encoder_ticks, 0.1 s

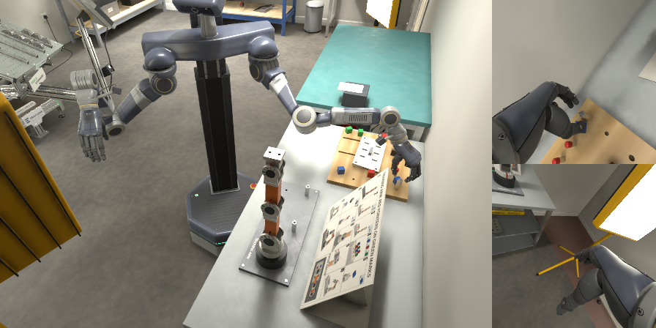R joints 84 60 -29 112 69 -115 -2, 348 -437 259, 0 0 -100, 100 0 0, 96, tips 15 -12 123, 21 106 124, 4 106 125, -13 107 122, -28 104 102. L joints 25 71 58 47 -35 -66 -32, 561 638 97, 0 0 -100, -82 -57 0, 36, tips 15 -21 125, 24 -72 125, 7 -73 126, -10 -40 66, -21 -39 60. Torso joints 502. Base. Camera 1328 -74 972, -73 11 -67, 18 98 -3
2999,2730,1713,3318,2834,736,2024,96,15,-12,123,21,106,124,4,106,125,-13,107,122,-28,104,102,2335,2852,2710,2578,1648,1301,1685,36,15,-21,125,24,-72,125,7,-73,126,-10,-40,66,-21,-39,60,502,0,0,2048

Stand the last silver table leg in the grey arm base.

2999,2730,1713,3318,2834,736,2024,96,15,-12,123,21,106,124,4,106,125,-13,107,122,-28,104,102,2334,2847,2710,2575,1650,1308,1686,32,15,-25,125,24,-69,125,7,-69,126,-10,-41,66,-21,-39,60,502,0,0,2048
